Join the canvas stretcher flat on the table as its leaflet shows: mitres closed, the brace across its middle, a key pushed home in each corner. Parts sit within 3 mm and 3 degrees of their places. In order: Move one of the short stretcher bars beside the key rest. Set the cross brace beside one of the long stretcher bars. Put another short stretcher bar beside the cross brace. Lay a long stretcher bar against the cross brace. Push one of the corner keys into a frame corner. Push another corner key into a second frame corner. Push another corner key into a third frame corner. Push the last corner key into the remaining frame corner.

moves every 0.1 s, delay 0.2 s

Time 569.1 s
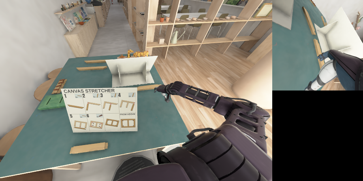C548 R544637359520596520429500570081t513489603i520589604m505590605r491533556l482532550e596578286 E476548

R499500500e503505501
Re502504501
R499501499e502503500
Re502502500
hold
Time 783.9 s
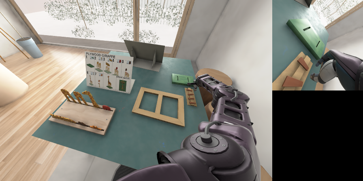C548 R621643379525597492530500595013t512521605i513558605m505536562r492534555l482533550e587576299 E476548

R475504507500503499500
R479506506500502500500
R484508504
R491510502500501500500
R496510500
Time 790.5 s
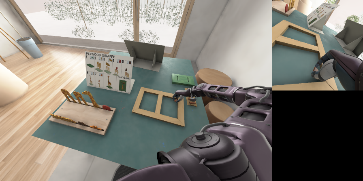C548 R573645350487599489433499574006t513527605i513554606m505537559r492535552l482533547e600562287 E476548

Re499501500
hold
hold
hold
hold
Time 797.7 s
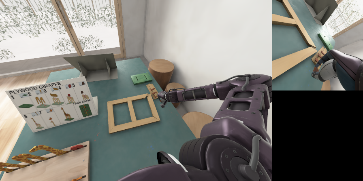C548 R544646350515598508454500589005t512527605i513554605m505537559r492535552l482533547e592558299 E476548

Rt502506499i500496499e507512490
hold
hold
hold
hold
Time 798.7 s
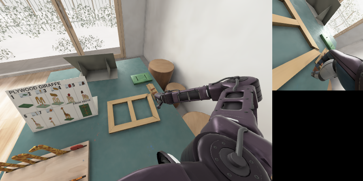C548 R540651351517598509454500589005t513527605i513554605m505537559r492535552l482533547e589562302 E476548

R498514500
R497511499t500505498i501495499
R496508499
R495505499
R495502498
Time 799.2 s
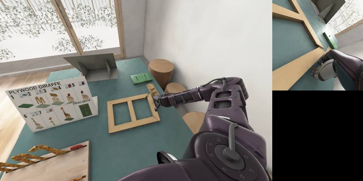C548 R538658351519598510454500589005t513527605i513554605m505537559r492535552l482533547e584567305 E476548

R494500498
R493499498
R493499498
R494499498
hold
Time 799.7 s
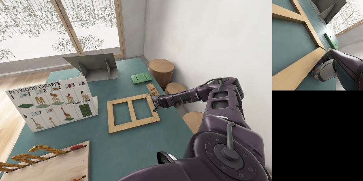C548 R536659351519598510454500589005t513527604i513554606m505537559r492535552l482533547e583568307 E476548

R498500499
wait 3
R499499500
R498499500t499504499
hold
R498499500
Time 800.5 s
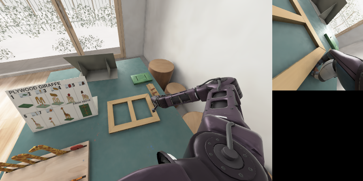C548 R535659350519598510454500589005t513527604i513554606m505537559r492535552l482533547e582568307 E476548

hold
hold
R499500499
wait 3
R496487500500496499500
R491477501501491499500t501505499
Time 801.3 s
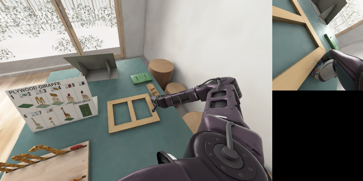C548 R534659351519598510454500589005t512527604i513554605m505537559r492535552l482533547e582568307 E476548

R480476502502486499500
R471485502502483499500
R465493503502481499500
R463499503502480499500
R464503502502481499500
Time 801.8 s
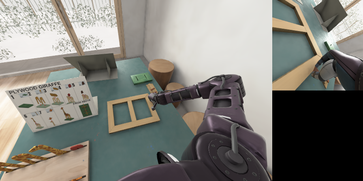C548 R528651352518597515440499580005t512527605i513554605m505537559r492535552l482533547e582565308 E476548

R468507502502482499500
R476511502502484499500
R484513503502488499500
R492514503501493500500
R498514503
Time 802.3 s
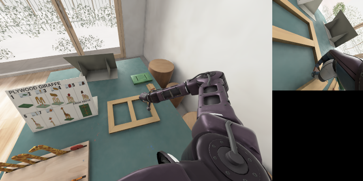C548 R512653353514596523418498557005t512527605i513554605m505537559r492535552l482533547e573567314 E476548

hold
R500503500
hold
hold
hold
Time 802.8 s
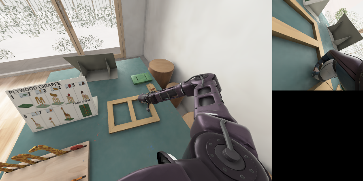C548 R510659355512596524415498552005t512527605i513554605m505537559r492535552l482533547e570570315 E476548

hold
hold
R501499499t502505499
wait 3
R501500502500496500500
R502501504500493500500
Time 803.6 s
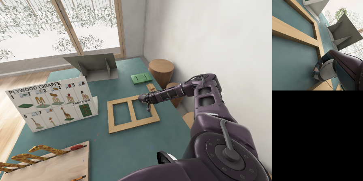C548 R510659355512596524415498552005t513527605i513554605m505537559r492535552l482533547e570570315 E476548

R502501504500494500500
hold
hold
hold
R499499499501500499500
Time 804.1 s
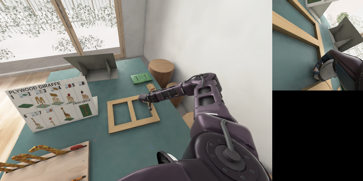C548 R511659356511596525411498546005t513527605i513554605m505537559r492535552l482533547e570570315 E476548

R499500500501500498500
hold
hold
R500499499500500499500t499505499
hold
hold
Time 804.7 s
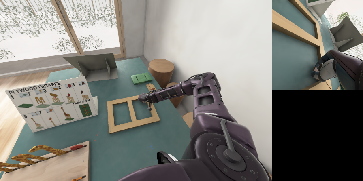C548 R511659356512596526411499546005t513527605i513554605m505537559r492535552l482533547e569570316 E476548

hold
R499500499500501500500
R499500499500502500500
R500499500
R501499501
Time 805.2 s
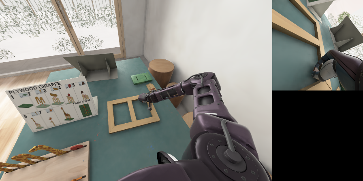C548 R511659356513596526411500546005t512527605i513554605m505537559r492535552l482533547e569569316 E476548

hold
hold
hold
R501499502500503500500e498498501
R502499505500506500500e498499501
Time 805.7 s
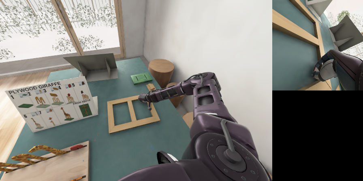C548 R512659357513596525412500548005t512527605i513554605m505537559r492535552l482533547e569569316 E476548

Re498500501
hold
hold
hold
R500500502501501500500t501505499
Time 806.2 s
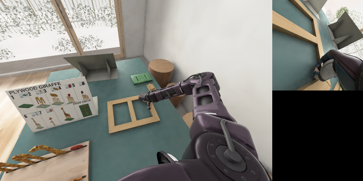C548 R512659358515596525415500552005t512527605i513554605m505537559r492535552l482533547e568569316 E476548

R501500504501502500500
hold
hold
R500499499
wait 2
Rt501502499i500497499
Rt500501500i500499500
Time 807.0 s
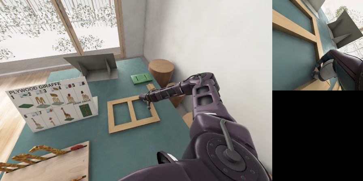C548 R513660359515596525416499554005t512527605i513554605m505537559r492535552l482533547e568570316 E476548

Rt500498500i500502500
Rt500496500i500504500
hold
Rt500496500
Rt500498500i500499500m500500502r500500502l500500501
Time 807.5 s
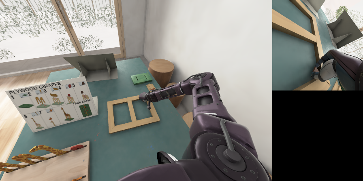C548 R513660359515596525416499554008t513525605i513556606m505537559r492535552l482533547e568570316 E476548

hold
R498500496
R495499491t500501500m500500502r500500502l500500501
R494499489500504500500l500500501
R497499491498511501500l500500501
R499500494497517502500r500499501
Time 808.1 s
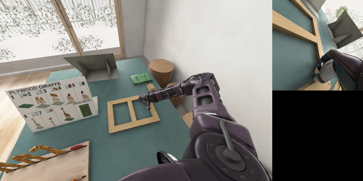C548 R512660358515596525416499554012t512522605i513556605m505536561r492534554l482533548e569570316 E476548

R501500496496519502500m500500501l501500501
R501500496496520502500
R501500496496520502500e495503502
R501500496496519502500e494501503
R501499496496519502500
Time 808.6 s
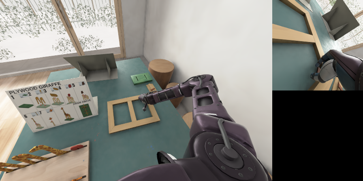C548 R512660355518597516433500574011t513523605i513556605m505536562r492534556l482533550e568572316 E476548

R501500497497515502500
R500500497499509501500
R500499499500503500500
hold
hold
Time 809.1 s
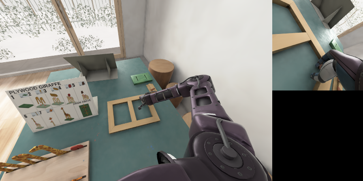C548 R513660353517598505455503589011t513523605i513556605m505536562r492534556l483533550e567573316 E476548

R500500501
R501500503
R502500504
R502499505
R502498504
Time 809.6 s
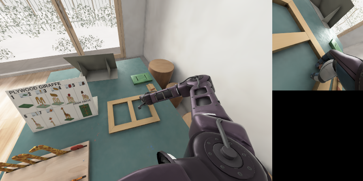C548 R513660354517598505455503589011t513523605i513556605m505536562r492534556l483533550e566573316 E476548

R502497504
R502498502
hold
hold
hold
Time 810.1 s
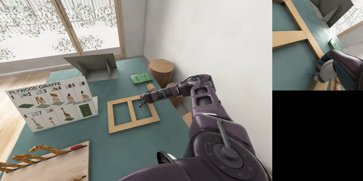C548 R514659356517598505455503589011t513523605i513556605m505536562r492534556l483533550e567572316 E476548

hold
R501499499
R502499499499500500500
hold
R500499499
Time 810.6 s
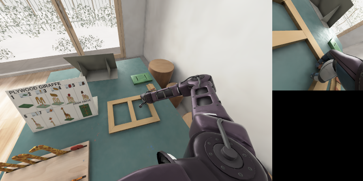C548 R515659356517598505455503589011t513523605i513556605m505536562r492534556l483533550e567572316 E476548

R497497495
R495494491
R494487490
R494480491
R495477491
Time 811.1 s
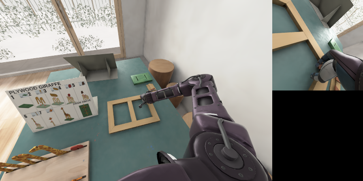C548 R514658354517598504455504589011t513523605i513556605m505536562r492534556l483533550e568572316 E476548

R495478492
R497486495
R498493497
hold
hold
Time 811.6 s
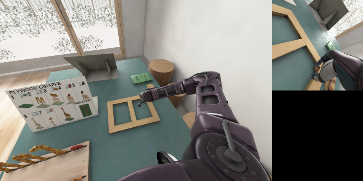C548 R512649351517598505455504589011t513523605i513556605m505536562r492534556l483533550e570568315 E476548

hold
R508500513501498500500t500498500i499502500e501496500
R518500527502497499500e504492499
R526500537502496499500
R529500540502496499500
R530500542503496498500
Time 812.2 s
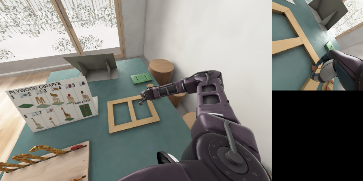C548 R515649356518598506453503588013t512521605i513557605m505536563r492533556l483533550e571566315 E476548

R529500542503496498500
R523499535502496499500
R518499527502497499500
R515499521502498499500
R515499520502498499500e495505503
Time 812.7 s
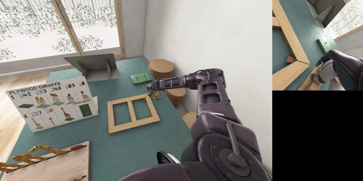C548 R529649376519598510447501585014t512521605i512558605m505536563r492533556l483533550e571564316 E476548

R514500520501498499500e495505501
R513502518501498499500e493508503
R512502517501498499500e492507503
R511502517502498500500e490506504
R511502515502498500500e491507503
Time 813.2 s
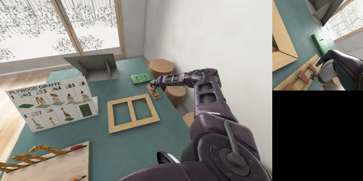C548 R536650387520597513444501583014t512521605i512558605m505536563r492533556l483533550e568566317 E476548

R509503513
R508503512501499499500
R507503510501499499500
R505502506
hold
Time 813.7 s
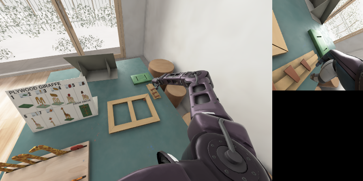C548 R541651395520597515442499581014t512521605i512558605m505536563r492533556l483533550e563570318 E476548

hold
hold
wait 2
R499499498
hold
R499498498
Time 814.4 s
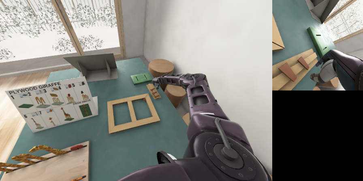C548 R543652397521597516441499581014t512521605i512558605m505536563r492533556l483533550e562573318 E476548

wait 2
R499499498
hold
R498501502501503501500
R497502507503507501500
R496502510503509501500
